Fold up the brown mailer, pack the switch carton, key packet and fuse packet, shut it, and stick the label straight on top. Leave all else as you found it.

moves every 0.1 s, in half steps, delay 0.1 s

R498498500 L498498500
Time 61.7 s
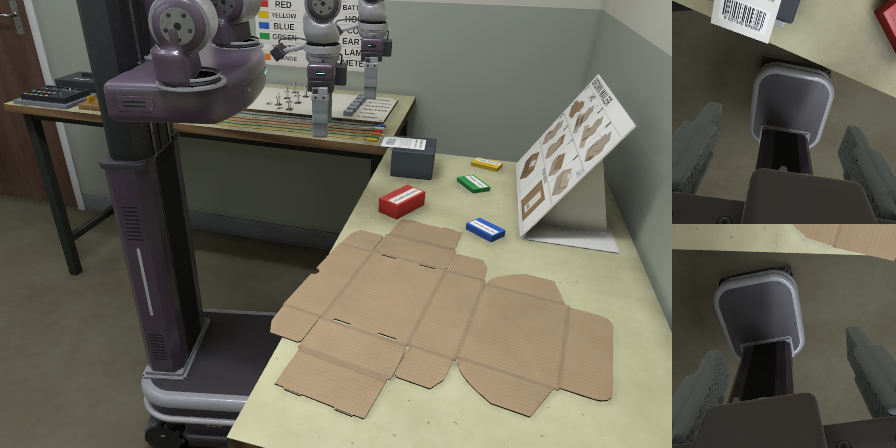C529 R497581497501600500493500400094e461465496 L524581560500600499494499400094e482470575

B501497497
B505488489
B509476479
B513464468
B516454459
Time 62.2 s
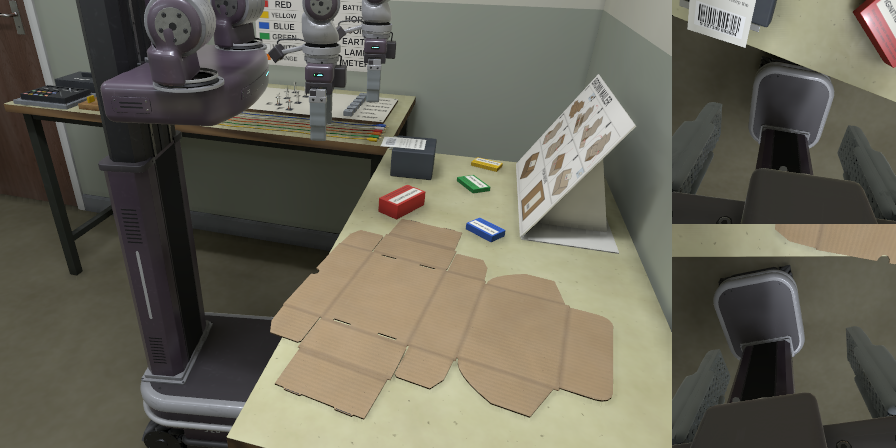C529 R497581491501600499490499400094e461465489 L526581553500600498491498400094e485470568

B518447453
B520442448
B521439446
B520439446
B519442449
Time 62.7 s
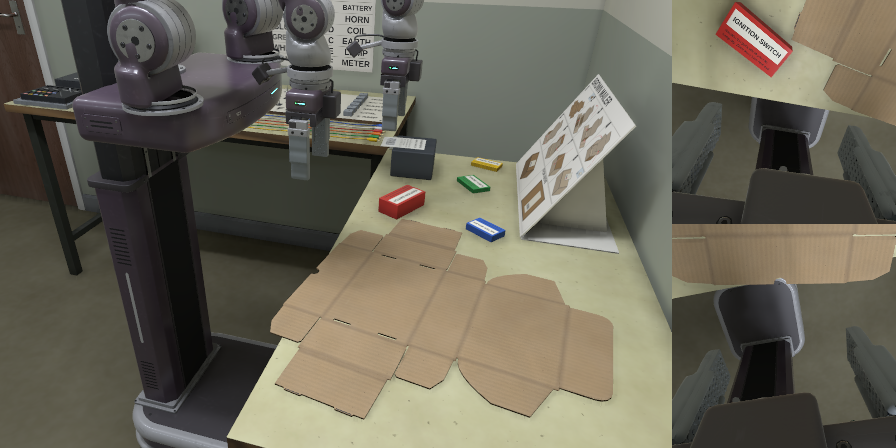C529 R493581447501600500473500404094e457465454 L533581504499600499473499404094e495470527

B517448454
B515457461
B512467470
B508478480
hold
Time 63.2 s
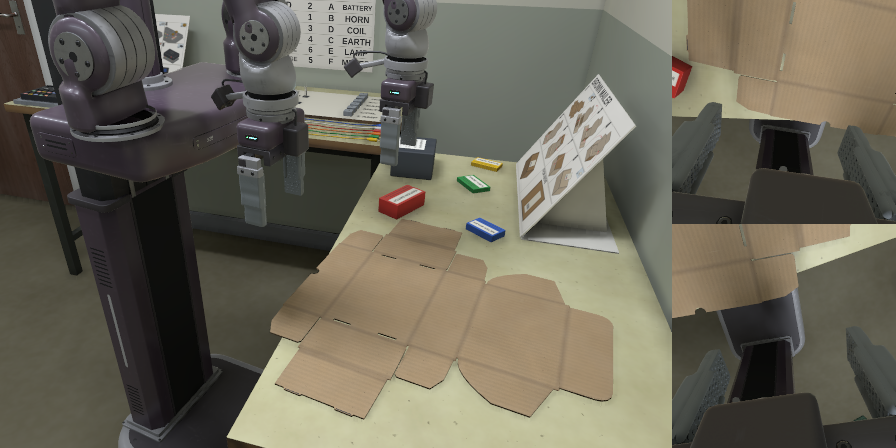C529 R482581408501600500457500410094e449465423 L530581457499600500458500409094e497469489

hold
hold
hold
hold
hold
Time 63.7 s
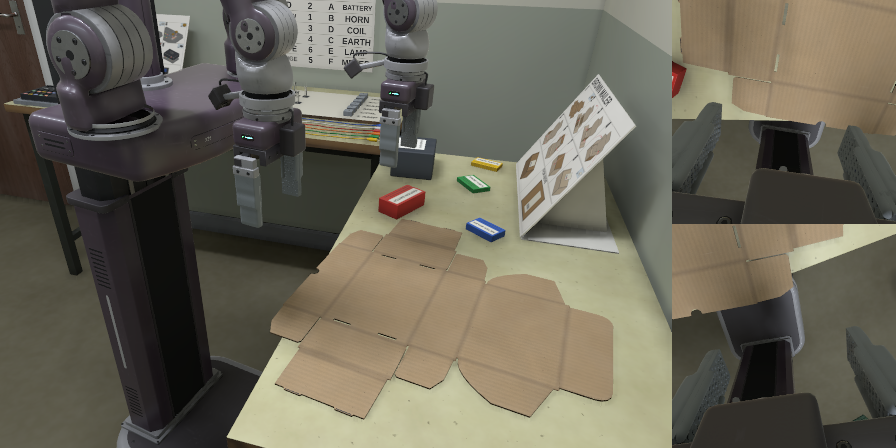C529 R482581408501600499456500410094e448465420 L530581457499600499457499410094e497470486

hold
hold
hold
R528522488502500500491 L520522504498500500492
R556548472504500498481 L542548504496500502481
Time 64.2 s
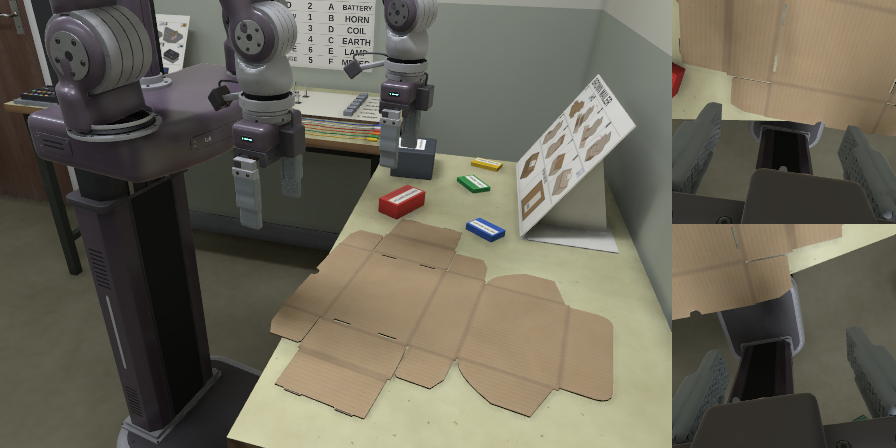C529 R482581407501600500456500410094e448465420 L530581456499600499457499410094e497470486

R574564462504500498500 L558562502496500502500
R578566460504500498490 L564566502496502502490
R578566462504500496500 L562566506494502500500
R576566462504502496490 L560566506494500500490
R574566462504502496500 L560566506494500500500
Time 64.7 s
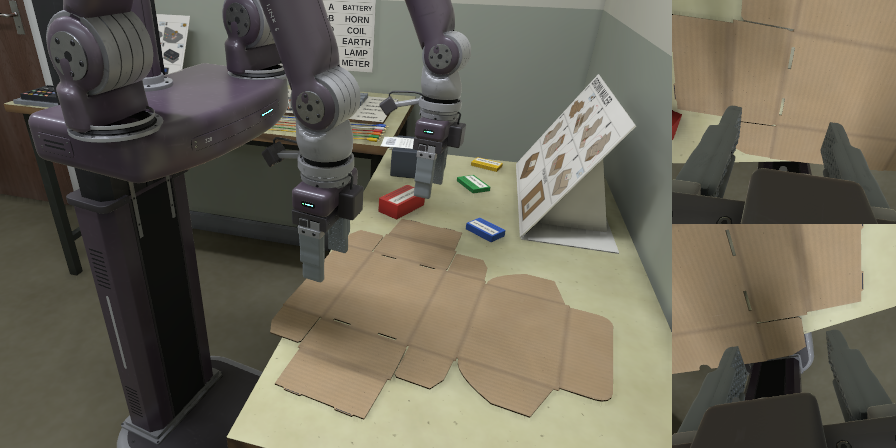C529 R501597398501600504457504410065e468480410 L545597457497600496456495410065e512483482

R576566460504500494490 L560566506494500500489
R580566460504500494500 L562566506494500500500
R578566460504500496491 L562566506494500500492
R574564464504500496500 L558562506
R564556468504502494500 L550554504496500500500
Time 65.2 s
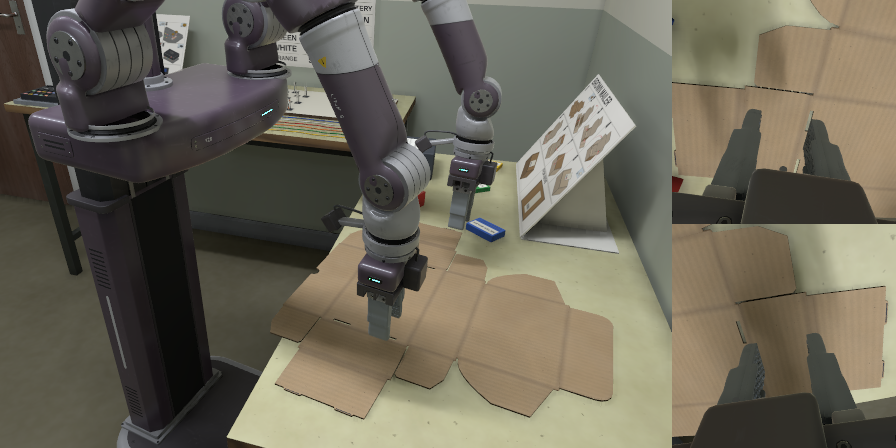C529 R524617386503600509456510411036e483502400 L563617458494599491456489411036e527502483

R538532480 L530532502
hold
hold
hold
R500500500500500500500
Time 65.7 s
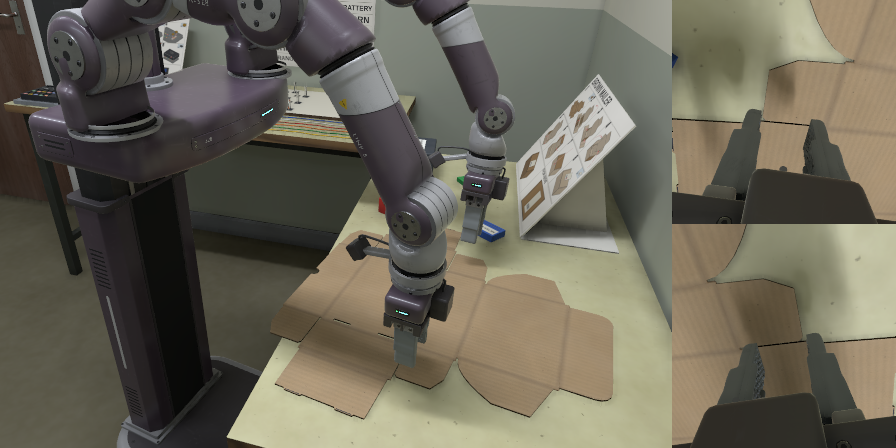C529 R530623383506599511456512411036e487513397 L568623459494599489456488411036e531512484

R500500500
R506502498500498500500 L502504500
R514508492 L506512500500498498500
R514510492500498500500 L508512502
R508506496 L504506502
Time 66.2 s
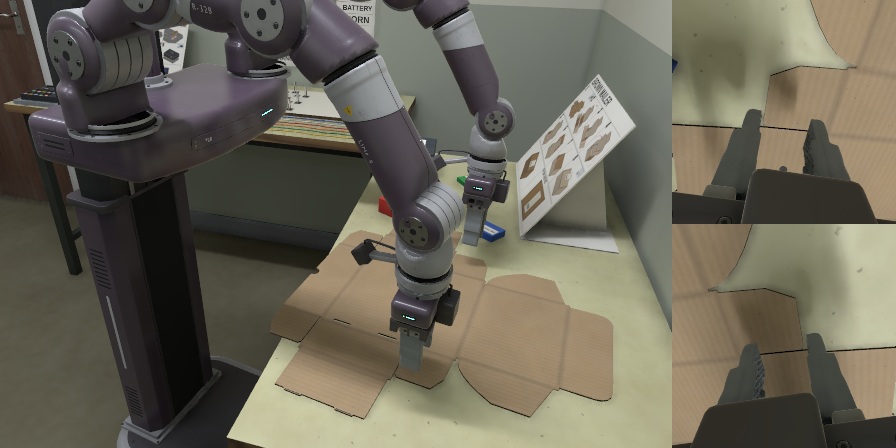C529 R533624381505599511457512411036e488515396 L569625459495599489457488411036e532513484

hold
hold
hold
L498498500
R498498500
R496496500 L498496500
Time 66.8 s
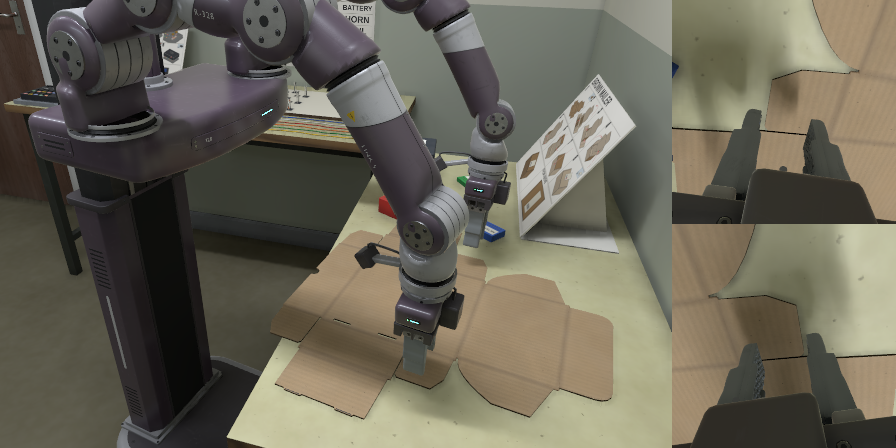C529 R533625381505599511457512411036e488517396 L570625459495599489457488410036e532514484

hold
hold
hold
hold
R498516502 L496518500
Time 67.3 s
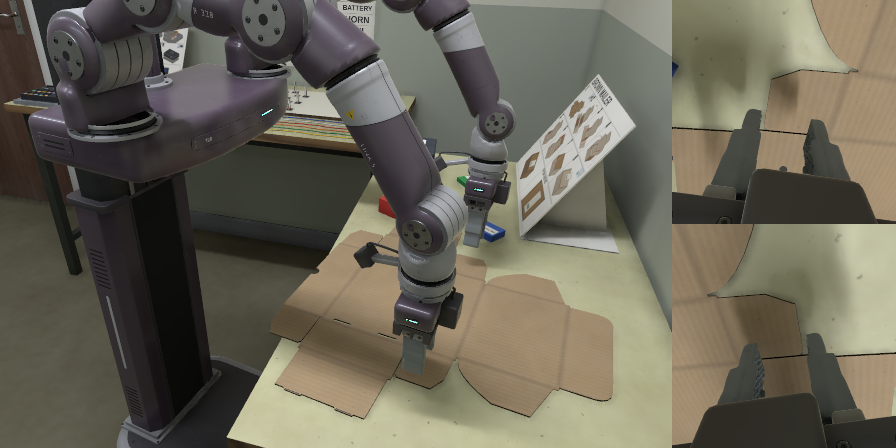C529 R533624381505599511457512411036e488516396 L570625459495599489457488410036e532514484

R498534502 L496536500
R498540504 L498540498
R500534504 L498534498
R498526502 L496526500
R498518502 L496520500
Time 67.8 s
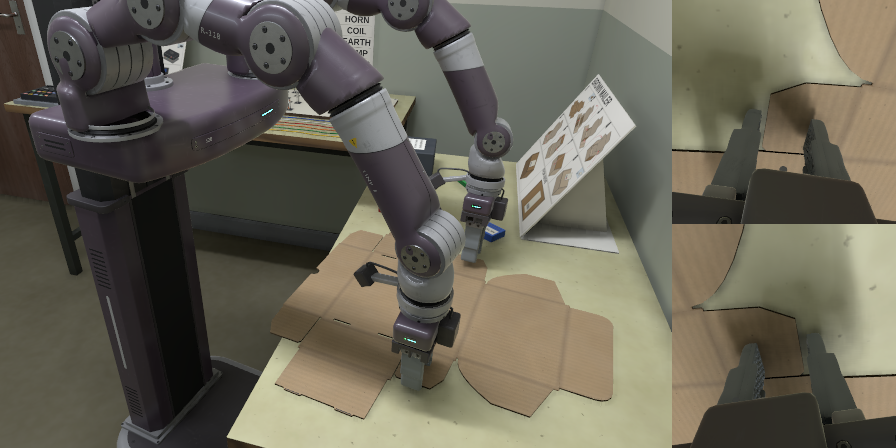C529 R533633381505599511457512411036e490523396 L569634458495599489457488410036e533521483

R500508508 L496508494
R504506514 L492502490
R504504516 L492500488
R504500516 L494496490
R504492514 L496488492
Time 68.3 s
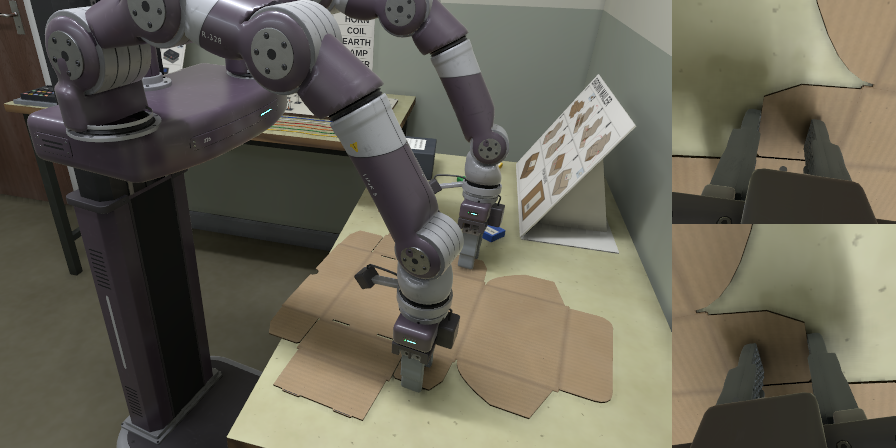C529 R534634382505599510457511411037e490525397 L568636456495599490457489410037e533523481

R504482514504498498500 L496478492496500502500
R504468516510498494500 L492468488490500504500
R506458520518500492500 L488460484484500508500
R510454528522500490500 L484454476478500510500
R514454536524500490500 L480456468476500512500
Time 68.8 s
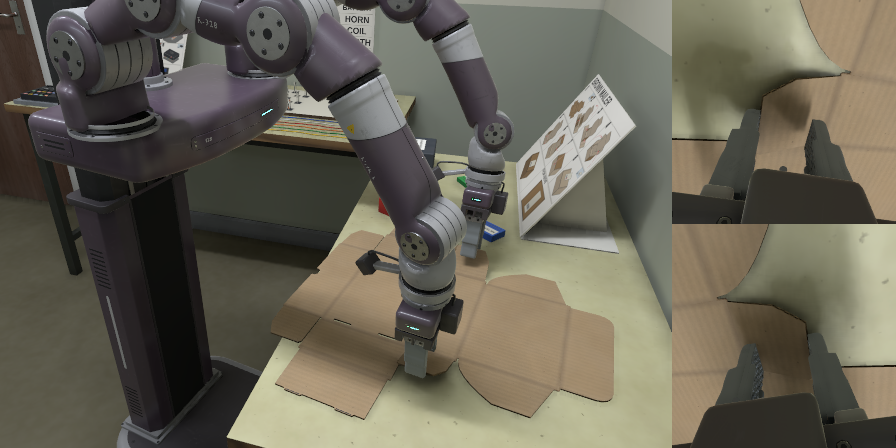C529 R535627384508598516457518411038e489520397 L568628455493598484457482411038e532518483

R516462544522500490500 L476464460480500512500
R518472550520500492500 L474472456482500512500
R522484554518498494500 L472484450484500510500
R522494556518498494500 L472494448484500510500
R522508556518500494500 L472506450484500510500
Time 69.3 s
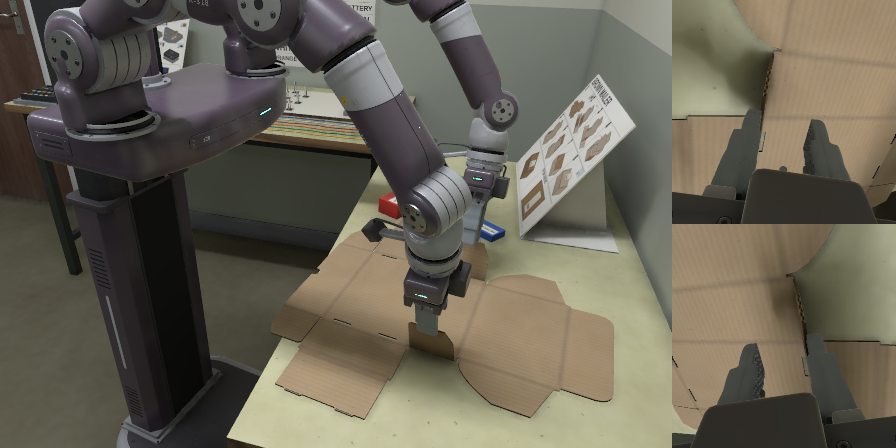C529 R540616394515594530460533415036e488513398 L563617445486594470459467415036e530511483

R520520552516500494500 L474518452484500508500
R518534548514500496500 L474532456486500508500
R514546544512500496500 L478544460490500506500
R516534532510500494500 L486534468490500502500
R506532524 L486532480492500502500
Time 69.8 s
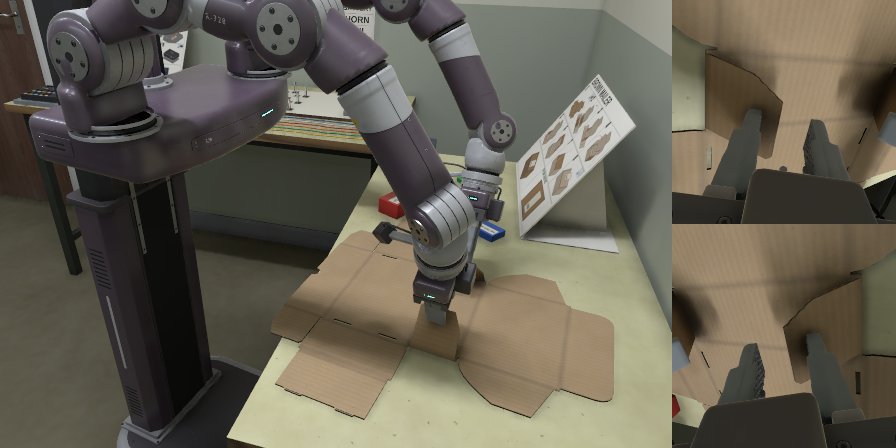C529 R546623406519590540461545419036e490519401 L558623433480589460462455419036e530517479

R500528516 L488528490
R500524508502500498500 L492524494
R500518504 L496520498
R500514502 L498514500
L498506500
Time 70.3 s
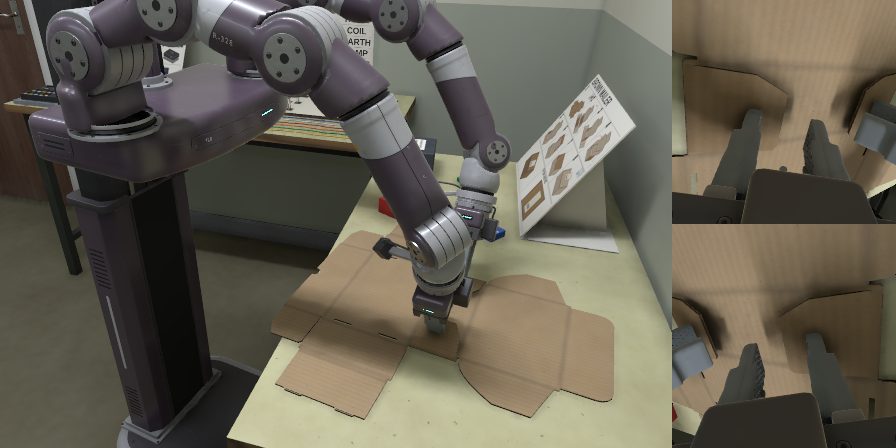C529 R547629409520588543462547420036e492527402 L556630430479588458462453421036e530525477

hold
hold
R492466488484500508500 L504464516516500492500
R482428472470500514500 L510426532530500486500
R466408458464500516500 L512406550534500482500
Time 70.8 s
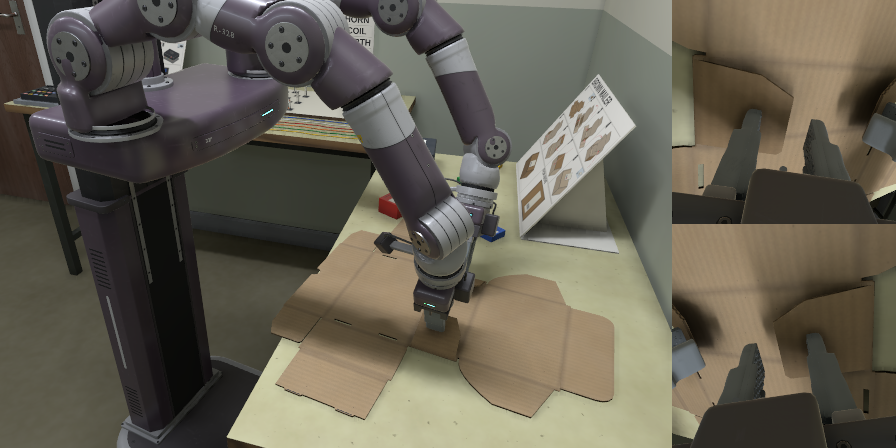C529 R546625407517592536460540417036e492524403 L557626432483592464460460417036e529522476

R448412454466500516500 L504412568534500482500
R424438464474498514500 L480438582526500488500
R400468480482498510500 L454470588518500494500
R388492494490500506500 L434492590512500496500
R384502502496500504500 L424502588
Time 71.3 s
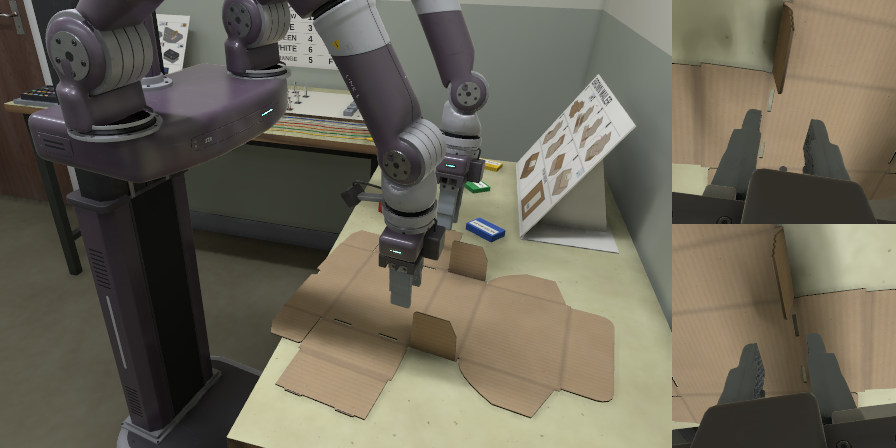C529 R530610399508599514458516411036e485500406 L553611450493599485458483411036e522498480

R382508506496500504500 L420508586504500500500
R384512510 L420514584504500500500
R390526514498500504500 L420528578
R396542516 L420542570
R406552518 L426554558
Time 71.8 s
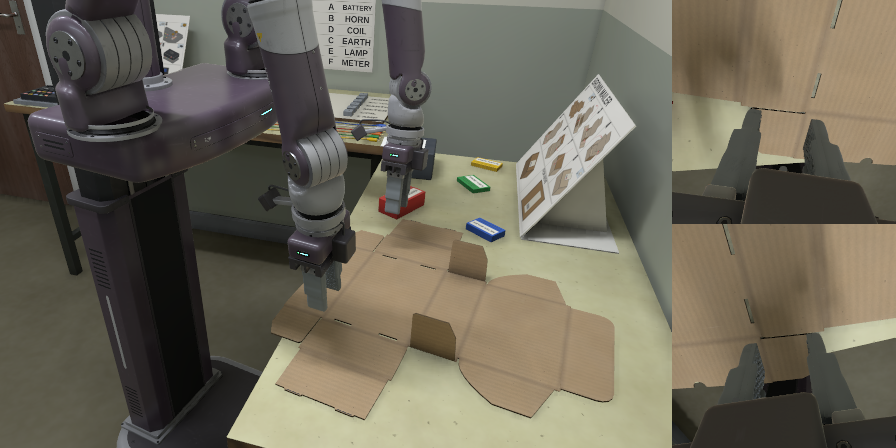C529 R500614401506599511457513411036e474493405 L533615472495599488458487410036e516492489

R422552520 L436554546502502500500
R452534514 L460534528
L484512512502500500500
hold
hold
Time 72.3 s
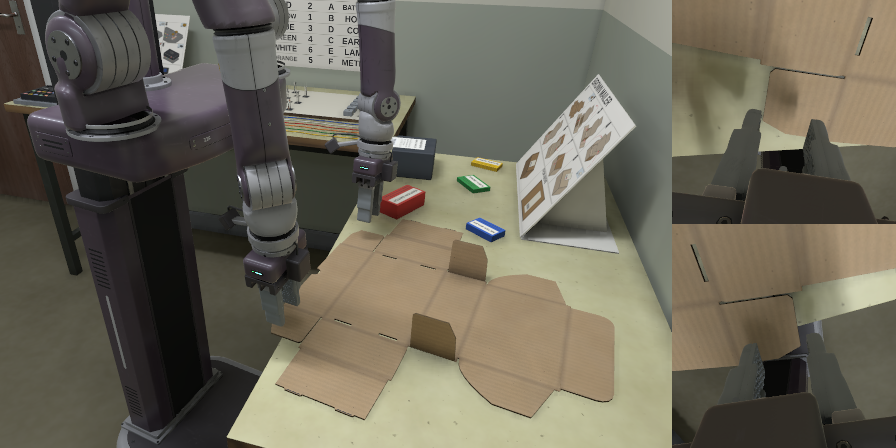C529 R485624404506599511457513411036e467500406 L521625482495599489457488410036e510500495

L498498500
hold
R496510502 L498508500
R498528504 L500528500
R502540504 L502538500
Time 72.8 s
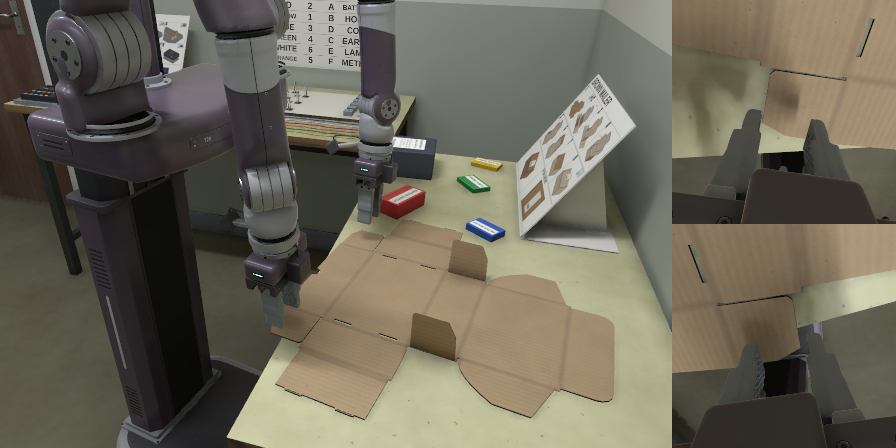C529 R485626404505599511457512410036e467501406 L521627482495599489457488410036e510501494

R502538502 L504536500
R500530502 L502530500
R498522502 L498524500
R500514504 L496514498
R502506510 L496504492
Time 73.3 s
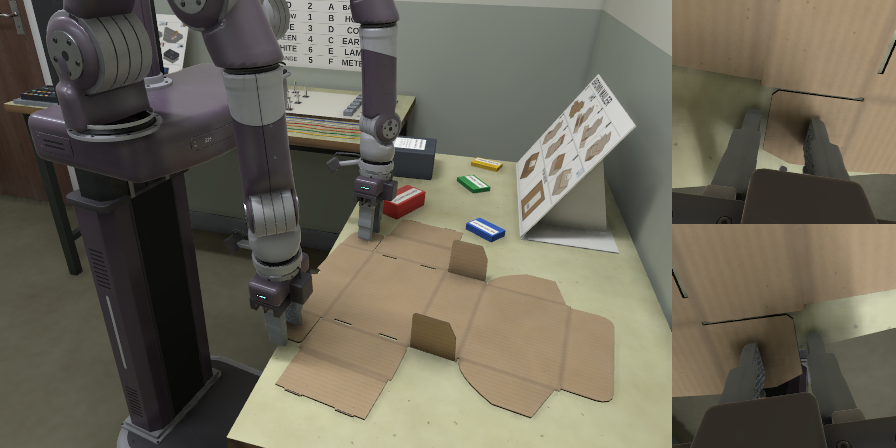C529 R485635405505599511457512411036e468510406 L522636481495599489457488410036e511510494

R504504516500500500500 L494502486
R506502516 L494500486
R506496512 L496496488
R506486508 L496486490
R504474512508500496500 L494474490492502504500
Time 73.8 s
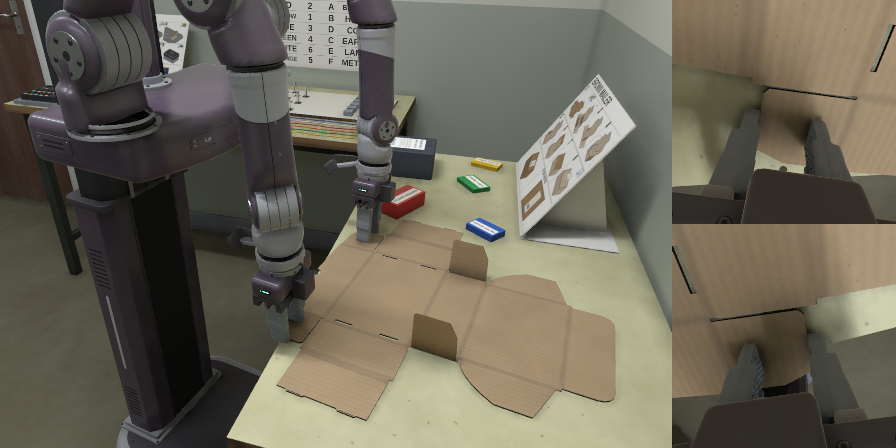C529 R486634407505599509457510410038e469510408 L521635480496599491457490410038e510510492

R504464516514500494500 L490464488486502508500
R508456522520500492500 L486456480480500510500
R512454530524500490500 L482454472476500512500
R518456538524500488500 L478458464476502512500
R520464546522500490500e480494506 L476466458480502512500e486484504
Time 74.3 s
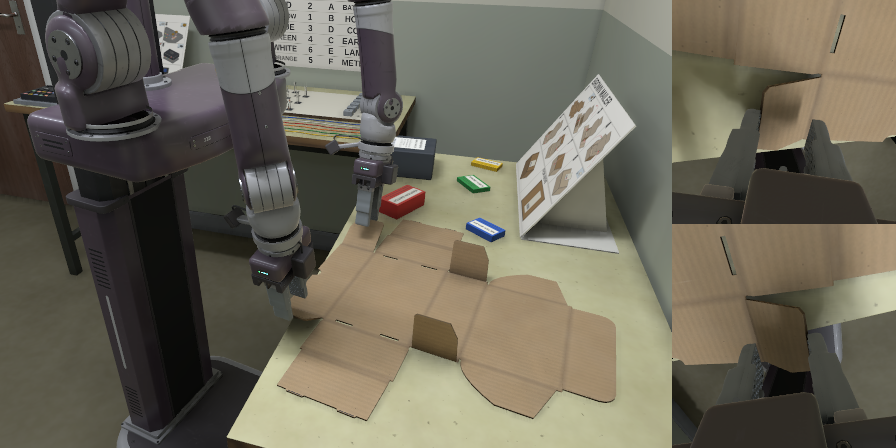C529 R488623410510597520458523412038e464503408 L519624476490597479458477412038e507502496

R524476552520500492500e490494516 L472476452482500510500
R524488554518500492500e494506518 L470488448482500510500
R524500554518500492500e504514516 L470502448484500510500
R524512554518498494500e512524510 L472514448484500510500e494520494
R522526550516498494500 L472528452484500510500
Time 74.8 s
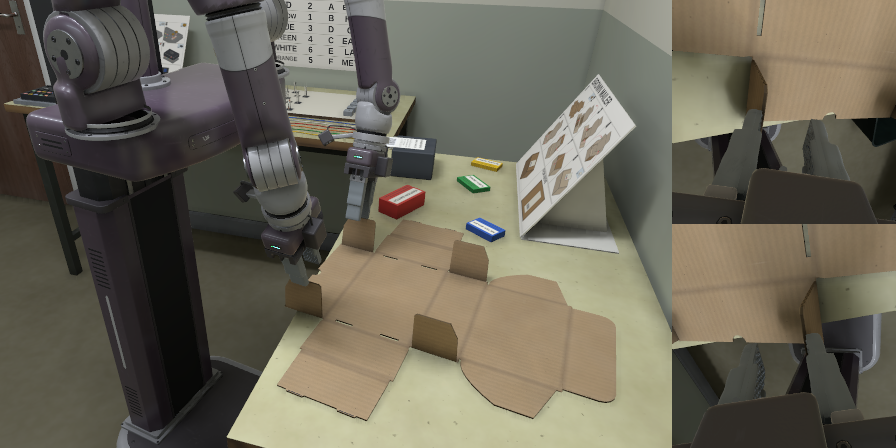C529 R493616422517593533460537416035e461498412 L514617464485593466460463416035e502498495

R520540544514500496500 L474540458486500508500
R520538536512502496500e530540500 L484538462488500506500e508544480
R510532526510500496500 L488532474
R504534518e524532496 L490532484494500502500e516534482
R502528512 L492528492496500500500
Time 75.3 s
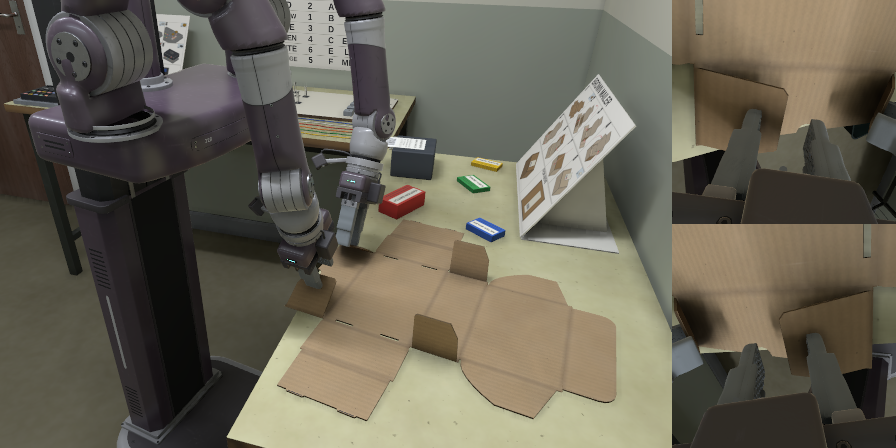C529 R498625431519589541461546420036e467508414 L509625455480589459462454420036e503508490

R500520506 L496522496
R498516502 L498516498
R498512502 L498510500
hold
hold
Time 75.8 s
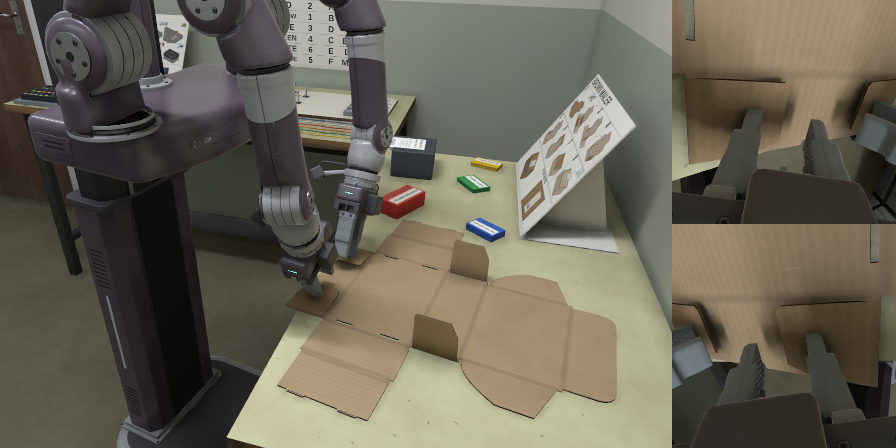C529 R499630433520588542462547420036e469513414 L508631453480588458462453420036e505513488

R494468488486500506500 L506468512514500494500
R488434474474500512500 L514434526526500486500
R486416456468500514500 L526418538532500482500
R486420442468500516500 L536420548532500484500
R492440422474500514500 L554438556526500488500
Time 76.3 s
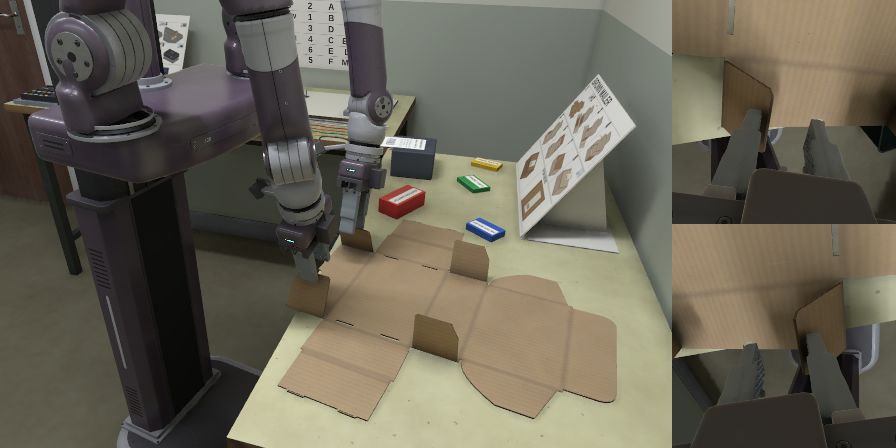C529 R496617426513596525458528414036e468499417 L512617460489596474458472413036e502498487

R496464408480500510500 L570464564520500492500
R496488400488500508500 L578490566514500496500
R498506398 L578506566508500498500
R498516398496500502500 L578514566506500498500
R500520400494500502500 L578520564
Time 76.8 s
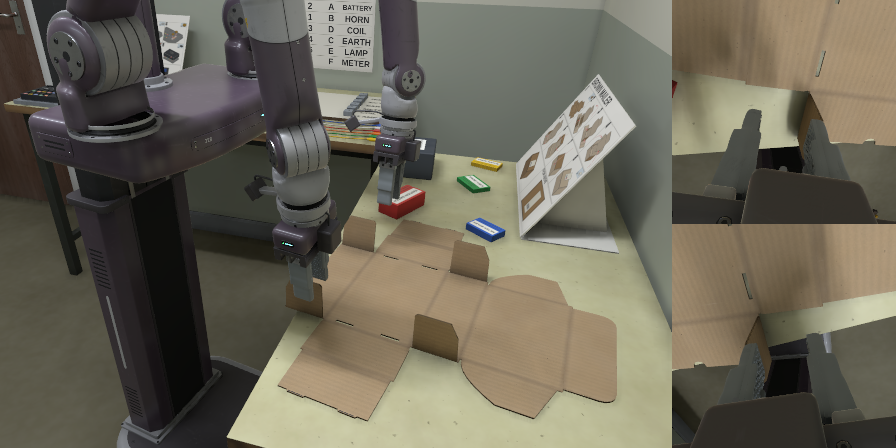C529 R496611400506599514457515411036e473488404 L532612476493599487457485411036e515488491

R508532406 L580534554
R516546412 L580546544502500498500
R520552420 L574552536
R518548432 L564548528
R508530460 L538528518
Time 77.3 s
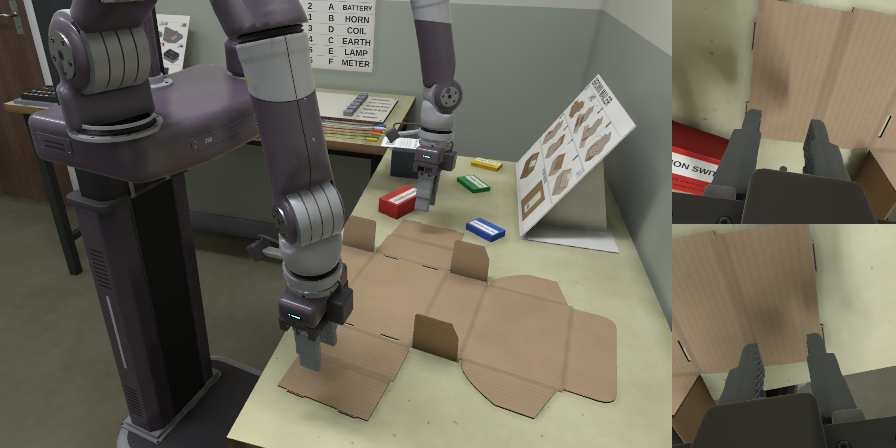C529 R499622376505599512457513411036e475500388 L553623488493599488457487411036e529500500

R500508486
hold
L498498502
R500502500 L500502500
R502520498 L502518500
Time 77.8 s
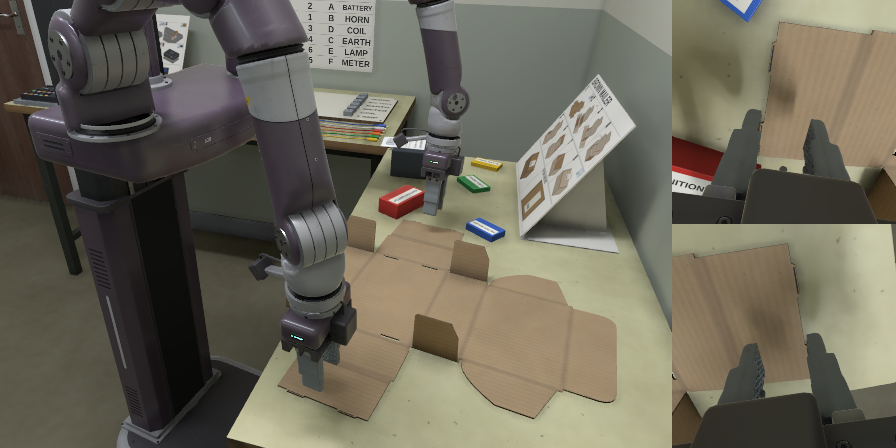C529 R500625373505599511457512411036e475504385 L556625490494599488457487411036e532504502

R502536498500498500500 L502534498
R502538498 L500538498
R500532498 L500532498
R498526500 L498526500
R498518502 L498520500
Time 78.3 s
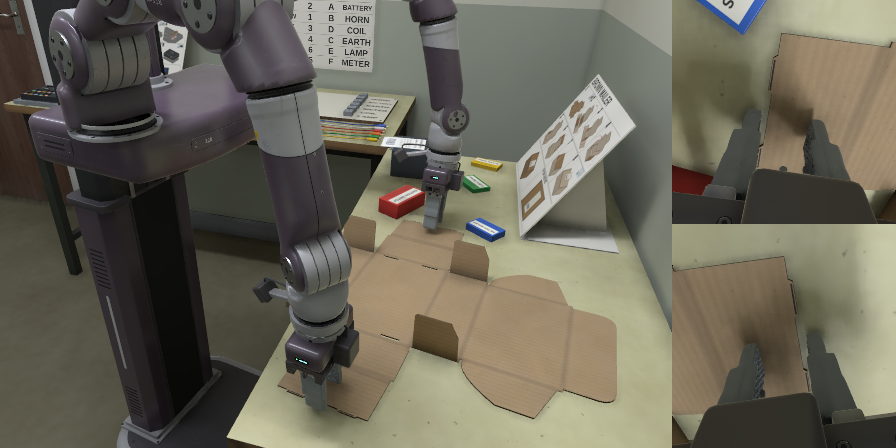C529 R501633372505599511457512410036e477512383 L556634489494599489457487411036e534511501

R502510508 L496510496
R504506514 L492502490
R506504518 L492502486
R506500516 L494498488500500500500
R504492512 L496490492
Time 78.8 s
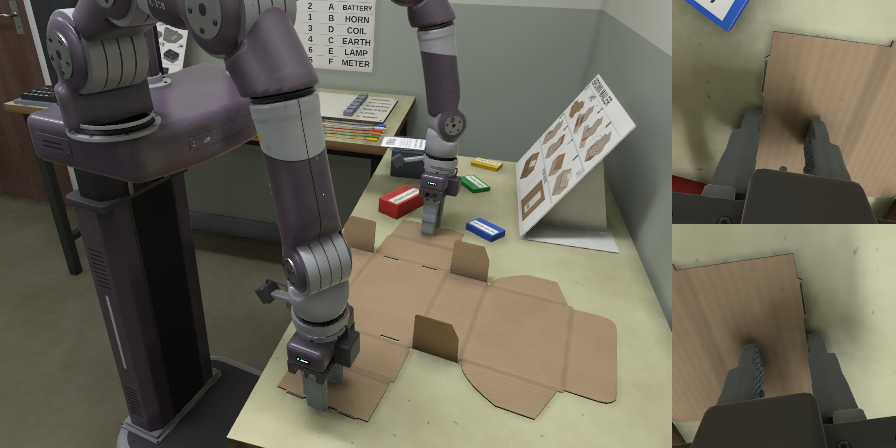C529 R501635374505599510457511410037e479513384 L555636488495599489457488410037e535513500

R502482510 L494480492498500502500
R502468514508500496500 L490466490492500504500
R504458520516500494500 L486458486486500508500
R506454528524500490500 L482454480478500512500
R510454534532500486500 L478454472470500516500
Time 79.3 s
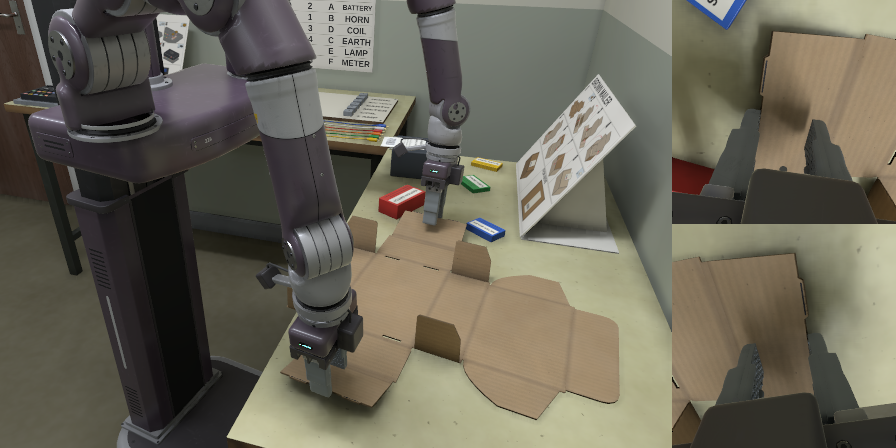C529 R502627375507599515457516411038e477508385 L555628486493599485458483411038e533507500

R516456544538500484500 L474458462464500520500
R520462554542500482500 L470464454462500522500
R522474558540500482500 L468474448462500522500
R522486556538500484500 L468486448464500520500
R520498552534500486500 L470498452468500518500
